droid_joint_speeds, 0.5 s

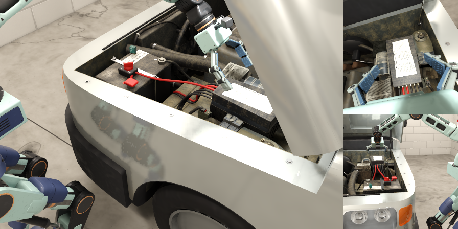R joints 22 55 -18 67 145 -40 81, 566 -532 132, 2 -70 -72, -100 -3 1, 138. Torso joints 315. Camera -238 -823 738, 61 41 -68, 57 -82 2

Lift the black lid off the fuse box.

[0.07, 0.05, 0.08, -0.10, -0.07, -0.07, 0.05, 0.00, -0.001]
